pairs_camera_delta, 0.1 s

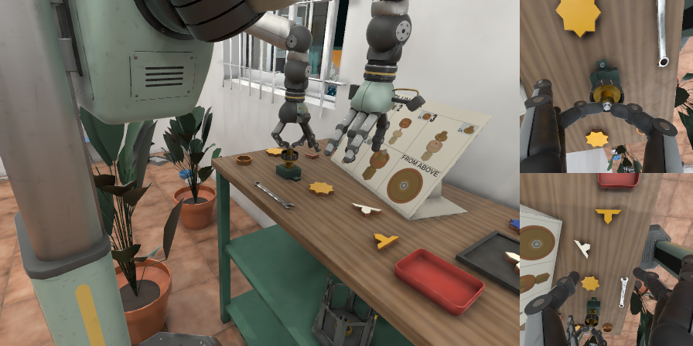R 229 -51 632, -4 91 42, -76 25 -60, 80, tips 0 -50 145, 23 102 129, 0 48 147, -23 102 129. L 98 -82 923, -4 91 41, -97 7 -23, 8, tips 0 14 129, 23 -84 143, 0 -11 130, -23 -79 145. Base. Camera 401, 4 -91 -41

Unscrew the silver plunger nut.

R: position x=+0 y=+0 z=+0 grip=-1 thumb thumb_x=+0 thumb_y=+1 thumb_z=+0 index index_x=+0 index_y=+0 index_z=+0 middle middle_x=+0 middle_y=+0 middle_z=+0 ring ring_x=+0 ring_y=+0 ring_z=+0 | L: position x=+0 y=+1 z=+1 rotation rx=-0.7 ry=+17.5 rz=+8.0 grip=+2 thumb thumb_x=+0 thumb_y=+1 thumb_z=+0 index index_x=+0 index_y=+0 index_z=+0 middle middle_x=+0 middle_y=-2 middle_z=+0 ring ring_x=+0 ring_y=+0 ring_z=+0 | base forward=+0 left=+0 turn_left=+0.0
